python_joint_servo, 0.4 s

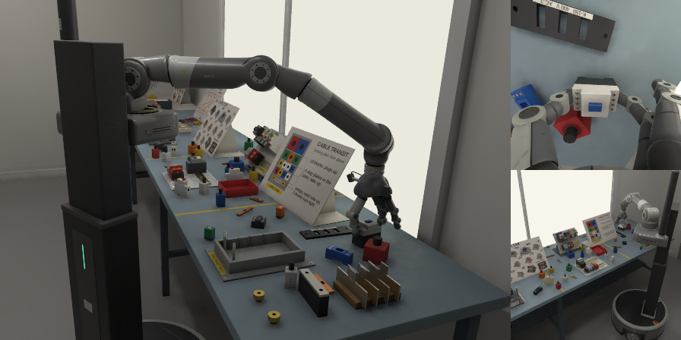R joints 57 80 -7 42 -11 68 -60, 432 -642 60, 0 0 -100, 93 -36 0, 70, tips 0 -49 176, 30 103 173, 0 44 178, -30 101 174. Torso joints 922. Base. Camera -770 -1126 608, 75 59 -29, 62 -78 3
arm.servo_j([1.001, 1.401, -0.116, 0.739, -0.190, 1.178, -1.049])
arm.gripper.move(0.070)
arm.move_thumb(0.000, -0.049, 0.176)
arm.move_index(0.030, 0.103, 0.173)
arm.move_middle(0.000, 0.044, 0.178)
arm.move_ring(-0.030, 0.101, 0.174)
torso.move(0.922)
base.move(0.000, 0.000, 0.000)

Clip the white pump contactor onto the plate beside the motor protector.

arm.servo_j([0.992, 1.248, -0.127, 0.835, -0.212, 1.248, -1.078])
arm.gripper.move(0.055)
arm.move_thumb(0.000, -0.029, 0.172)
arm.move_index(0.030, 0.095, 0.176)
arm.move_middle(0.000, 0.016, 0.172)
arm.move_ring(-0.030, 0.098, 0.176)
